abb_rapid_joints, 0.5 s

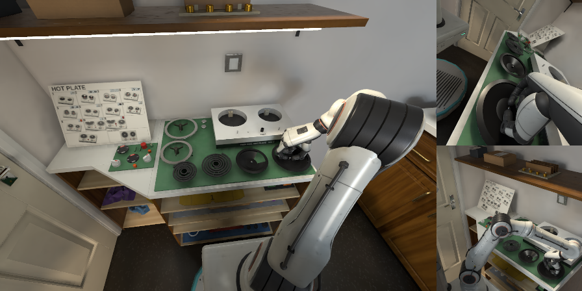R joints 42 26 95 3 94 -157, 490 -252 10, -1 -3 -100, 25 97 -4, 3, tips 24 48 155, 26 85 157, 9 62 105, -14 57 94, -30 56 85. Torso joints 443. Base. Head -7 46. Camera 21 145 631, 69 -8 -72, -12 -99 0
MoveAbsJ [41.9,26.4,94.5,2.7,94.3,-157.2], vmax, fine, tool0;
g_MoveTo 3.4;
Set_thumb [24.4,48.4,154.7];
Set_index [25.6,84.8,156.6];
Set_middle [8.9,61.6,105.4];
Set_ring [-13.9,57.0,93.9];
Set_little [-30.4,55.5,84.6];
Set_torso [443.4];
Set_base [0.0,0.0,0.0];
Set_head [-6.9,45.8];

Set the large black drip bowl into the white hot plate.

MoveAbsJ [41.9,26.4,94.5,2.7,94.2,-157.2], vmax, fine, tool0;
g_MoveTo 0.0;
Set_thumb [24.4,49.7,154.8];
Set_index [26.7,75.7,156.8];
Set_middle [8.7,61.8,105.0];
Set_ring [-14.3,57.1,93.8];
Set_little [-29.9,55.5,84.5];
